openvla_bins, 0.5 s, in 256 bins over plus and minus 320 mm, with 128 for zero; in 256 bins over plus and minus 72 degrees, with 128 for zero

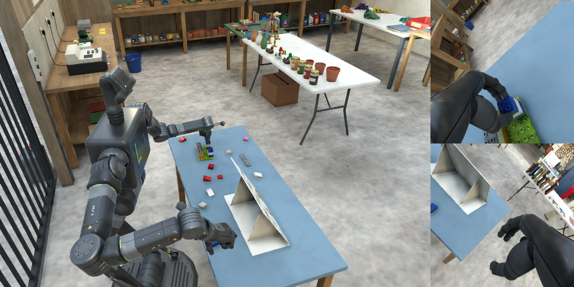R 15 349 1079, 3 83 56, 84 -32 44, 48, tips 14 15 124, 24 78 125, 6 78 125, -10 40 66, -22 39 60. L -51 -23 2167, 1 83 56, 19 55 -82, 25, tips 15 -25 124, 24 -65 125, 7 -65 125, -10 -42 56, -22 -41 51. Base. Camera 1260, -3 -83 -56

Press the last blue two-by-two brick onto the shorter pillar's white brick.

128 128 128 128 128 128 128 128 128 128 128 128 128 128 128 128 128 128 128 128 128 128 128 130 129 128 128 128 27 128 128 128 128 128 128 128 128 128 128 128 128 128 128 128 128 128 128
